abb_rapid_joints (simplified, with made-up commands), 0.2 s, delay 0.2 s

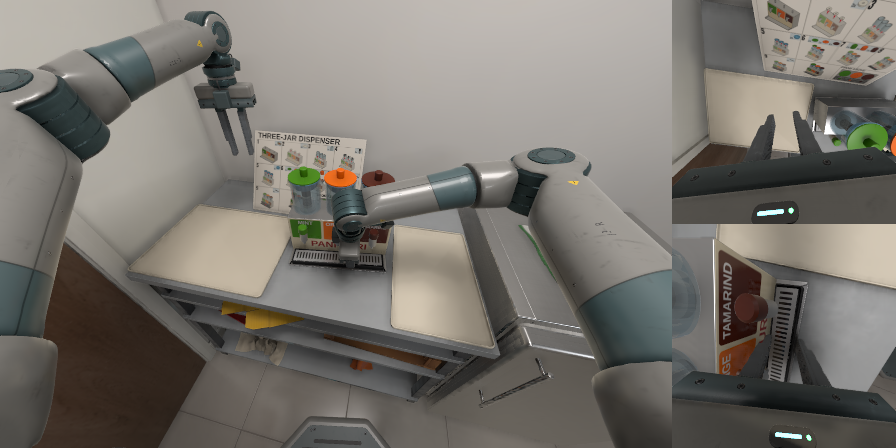R joints 92 18 -103 113 -112 83 12, 579 -26 57, 33 -5 -94, -94 5 -33, 45. L joints 108 28 -94 54 -80 102 -147, 759 298 305, 0 0 -100, 11 -99 0, 34. Torso joints 634. Base. Head 2 42. Camera 141 4 586, 74 3 -67, 4 -100 0
T_ROB_R: MoveAbsJ [92.2,18.1,-103.3,113.3,-112.2,83.1,11.9], v10, fine, tool0;
T_ROB_R: g_MoveTo 45.4;
T_ROB_L: MoveAbsJ [107.7,28.4,-93.7,54.2,-80.1,102.5,-147.4], v10, fine, tool0;
T_ROB_L: g_MoveTo 33.8;
Set_torso [634.2];
Set_base [0.0,0.0,0.0];
Set_head [2.1,42.1];

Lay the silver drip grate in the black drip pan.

T_ROB_R: MoveAbsJ [94.5,17.5,-99.1,125.0,-103.7,87.8,21.8], v300, fine, tool0;
T_ROB_R: g_MoveTo 57.1;
T_ROB_L: MoveAbsJ [107.8,28.3,-93.7,54.0,-80.1,102.6,-147.5], v10, fine, tool0;
Set_torso [632.8];
Set_base [0.0,0.1,0.0];
